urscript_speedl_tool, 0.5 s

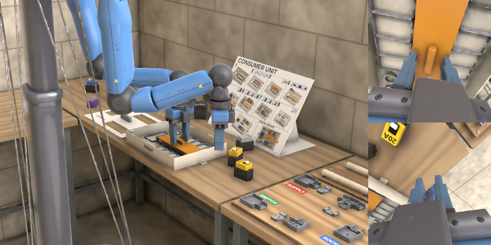R 110 707 1692, 0 100 0, -2 0 -100, 20. L -15 804 1978, 0 100 0, -81 0 -59, 44. Base. Camera 850, 0 35 94, 100 0 0

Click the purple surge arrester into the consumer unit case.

speedl(in_tool([0.000, 0.000, 0.000, 0.00, 0.00, 0.00]), a=5) # right
rq_move(200) # right
speedl(in_tool([-0.122, -0.014, -0.067, 0.01, -0.01, -0.37]), a=5) # left
rq_move(136) # left
set_base([0.000, 0.000, 0.000])
